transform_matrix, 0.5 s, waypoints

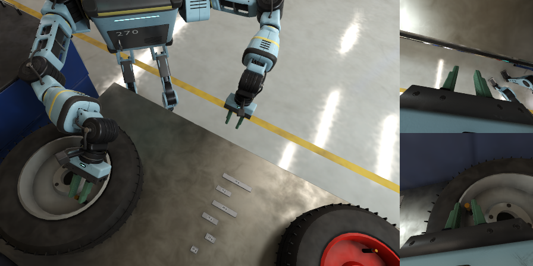R 778 -279 306, 58 -54 -61, -68 -73 0, 25. L 599 290 196, 18 -18 -97, -71 -71 -1, 36. Camera 1002 -27 974, -44 19 -88, 28 96 7
right matrix: 0.446 -0.684 0.578 0.778 -0.421 -0.730 -0.538 -0.279 0.790 -0.003 -0.613 0.306; gripper: 0.025
left matrix: 0.683 -0.706 0.184 0.599 -0.684 -0.708 -0.176 0.290 0.254 -0.006 -0.967 0.196; gripper: 0.036

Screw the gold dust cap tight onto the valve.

right matrix: 0.611 -0.096 0.786 0.777 -0.062 -0.995 -0.073 -0.282 0.789 -0.004 -0.614 0.306
left matrix: 0.684 -0.706 0.184 0.599 -0.684 -0.708 -0.175 0.290 0.254 -0.006 -0.967 0.196
